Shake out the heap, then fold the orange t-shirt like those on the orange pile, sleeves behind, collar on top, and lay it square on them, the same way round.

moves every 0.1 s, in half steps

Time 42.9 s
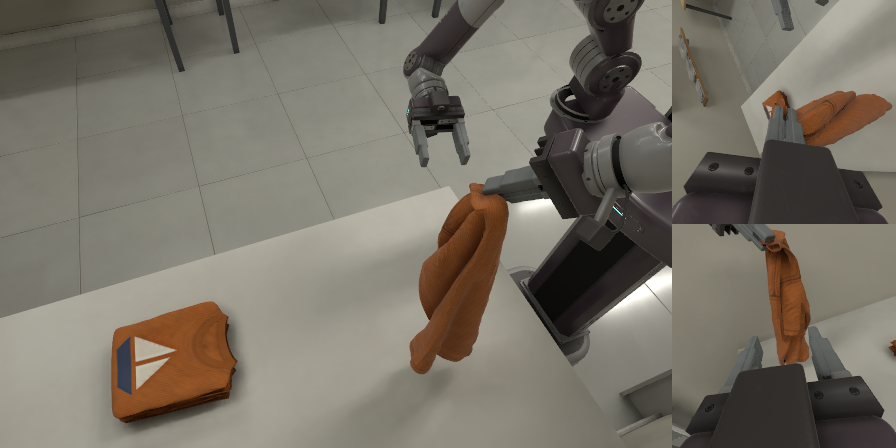C555 R549639380512513402401500488051e587577442 L553615344440571538561571464004e650555348

R475482477496472499500 L517498505496536502500
R475482477496474499489 L517498505495534503500
R475482477494472500500 L517498505495534503500
R478484480494474500500 L517498505496532502500
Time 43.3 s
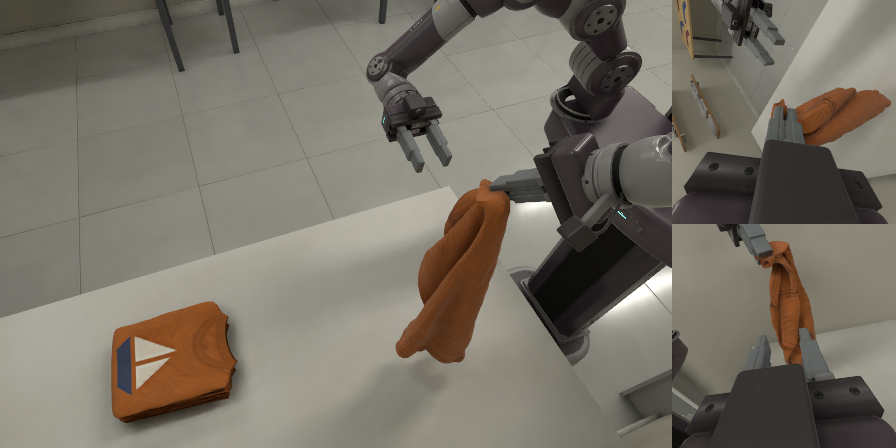C555 R542635375533510406406500467040e578585438 L556614345450571550548570447004e647556345

R488490486497484500500 L510498504499520501500
hold
L506498503
hold
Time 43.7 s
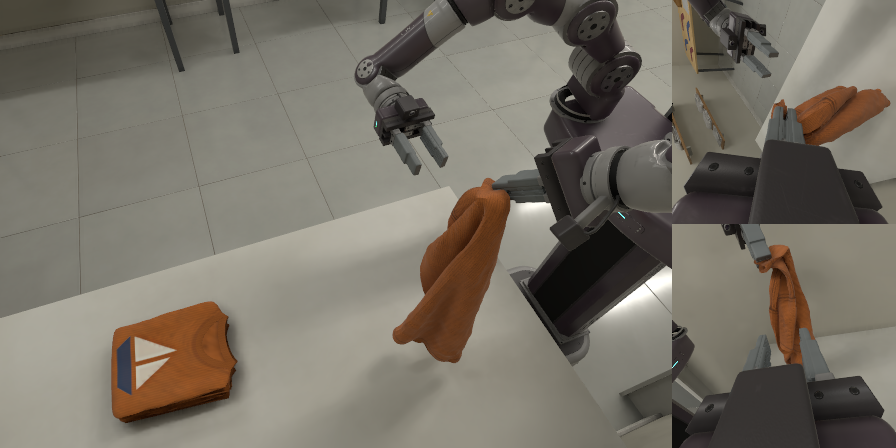C555 R541635374537509408407500463040e575589436 L557615346453571553544570445004e645557344

R501498501
hold
hold
L501498501
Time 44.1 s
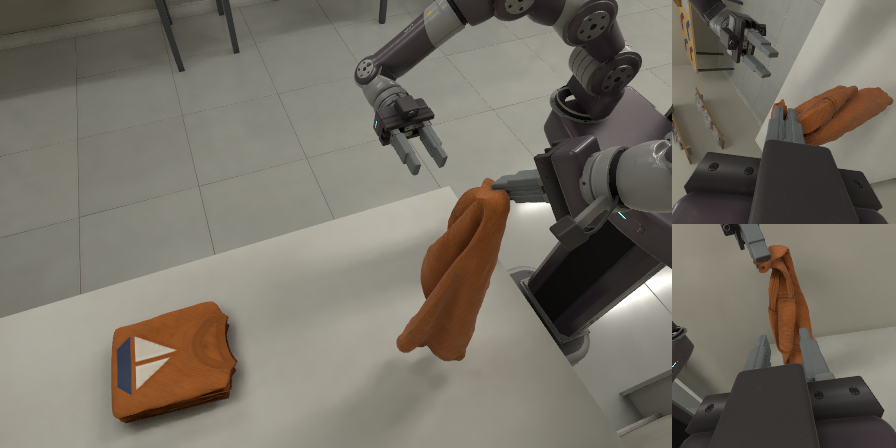C555 R541635374537509408407500463040e575589436 L557615346453571553545570445004e645557344

hold
hold
hold
hold
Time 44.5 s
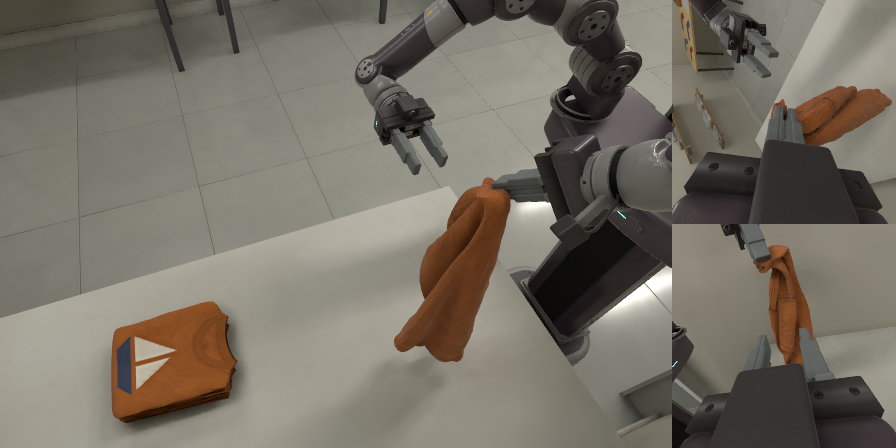C555 R541635374537509407407500463040e575589436 L557615346453571552545570445004e645557344

hold
hold
hold
hold
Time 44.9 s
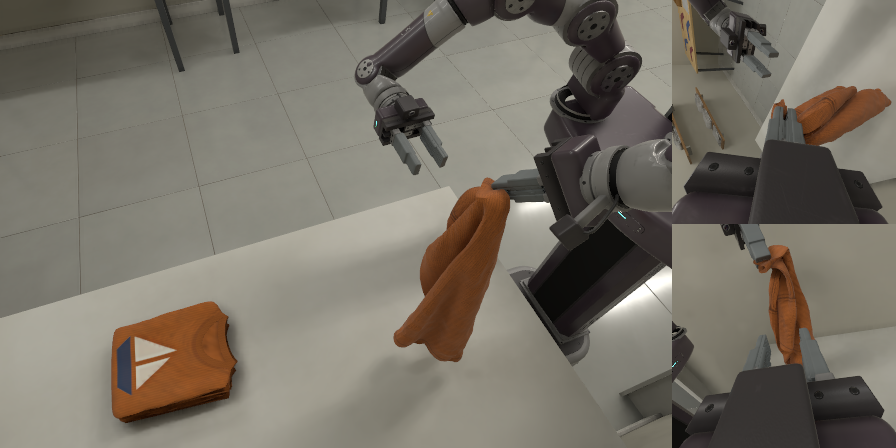C555 R541635374537509407407500463040e575589436 L557615346453571553545570445004e645557344

hold
hold
hold
hold
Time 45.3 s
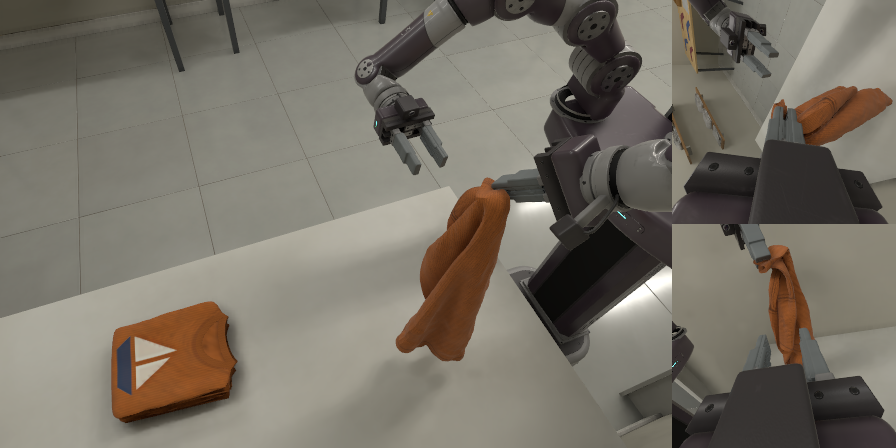C555 R541635374537509407407500463040e575589436 L557615346453571553545570445004e645557344

hold
hold
hold
hold
hold
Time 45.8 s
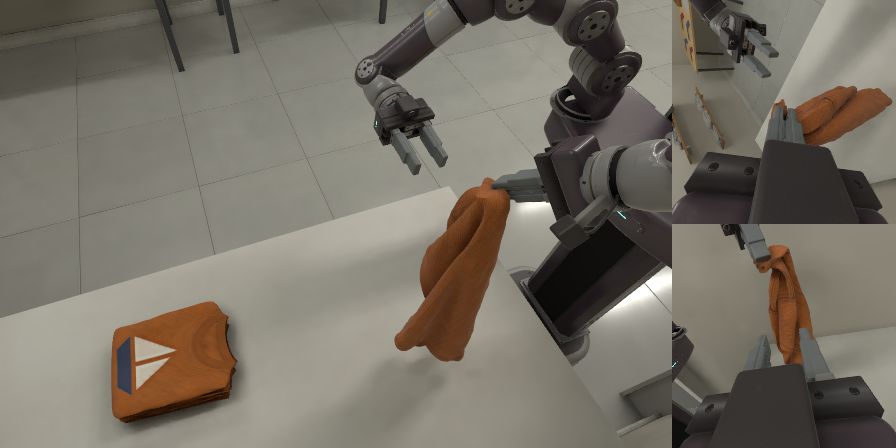C555 R541635374537509407407500463040e575589436 L557615346453571553545570445004e645557344

hold
hold
hold
hold
R506490460499490501496
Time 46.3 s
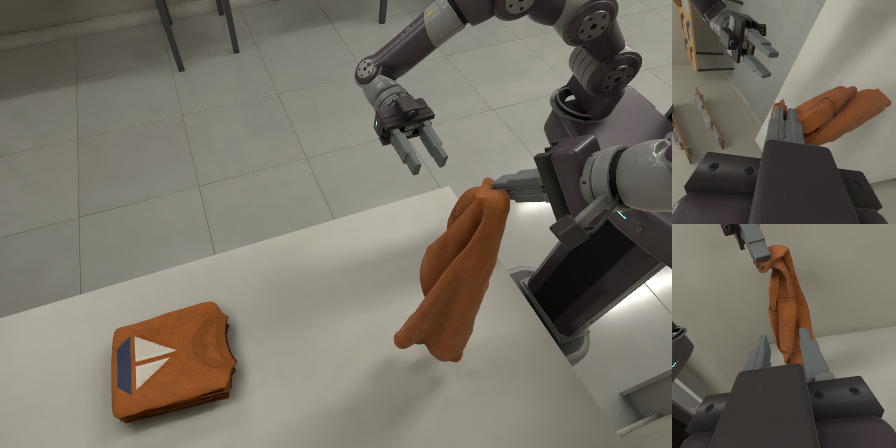C555 R541635374537509407407500463040e575589436 L557615346453571553545570445004e645557344

R511484419499480501492
R513484402499478499500 L501500499
R512484412499480499500
R510488444500488500500
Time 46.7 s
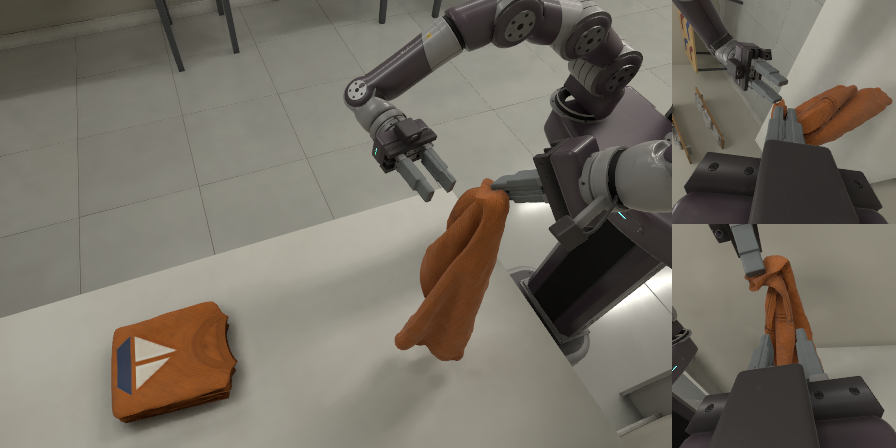C555 R543632355551509414414500449032e572596425 L557615346453571552545570445004e645557344

hold
L504496504
hold
hold
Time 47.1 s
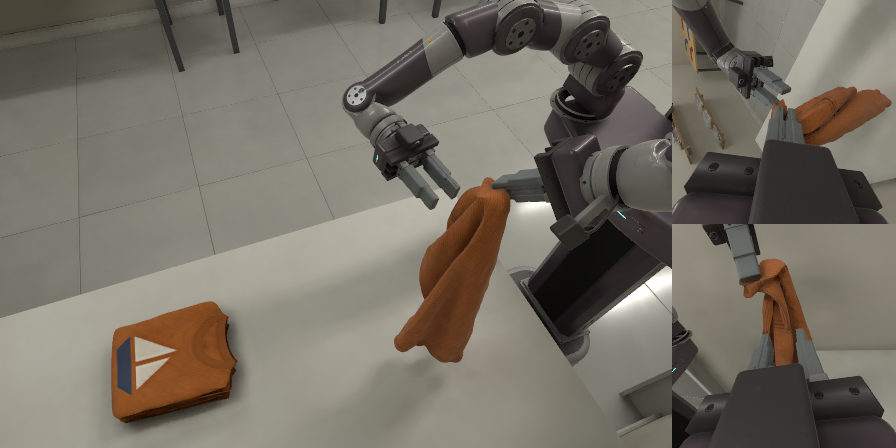C555 R543631353552509415415500448032e572597423 L557615346453571552545570445004e645557344

hold
hold
hold
hold
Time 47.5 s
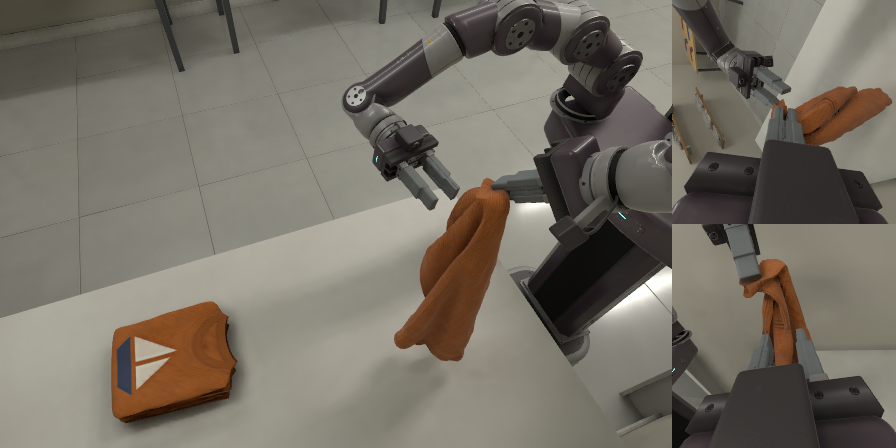C555 R543631353552509415415500448032e572597423 L557615346453571553545570445004e645557344

hold
hold
hold
hold
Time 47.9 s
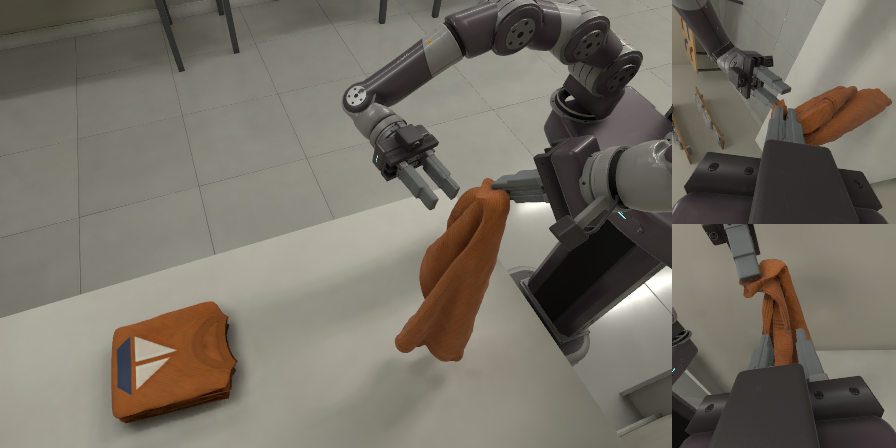C555 R543631353552509415415500448032e572597423 L557615346453571553545570445004e645557344

hold
hold
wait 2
R504498498500500500497
R509498487500500500497
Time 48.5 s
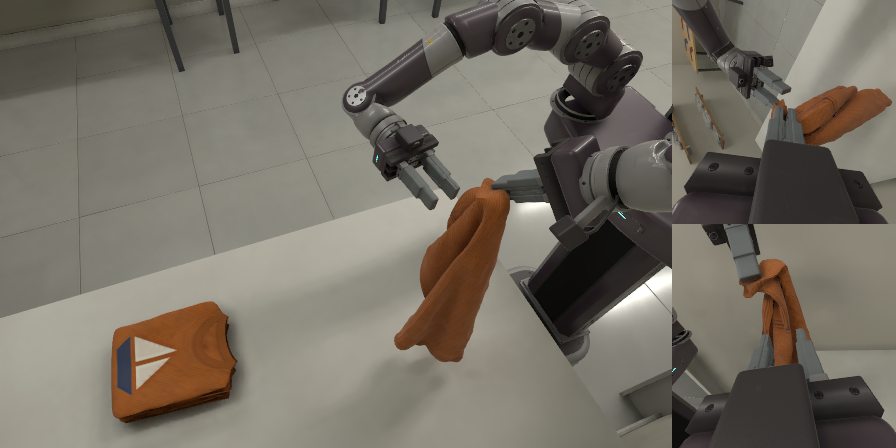C555 R543631353552509415415500448029e572597423 L557615346453571553545570445004e645557344

R516500476
R518500471
R518500471500500500497
R518500471
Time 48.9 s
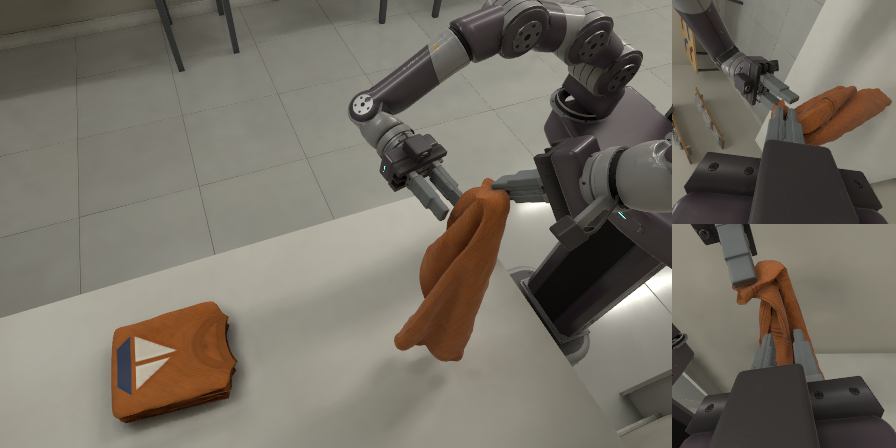C555 R546632347552509415415500448026e574596420 L557615346453571553545570445004e645557344

R518500473
R512498484
hold
hold
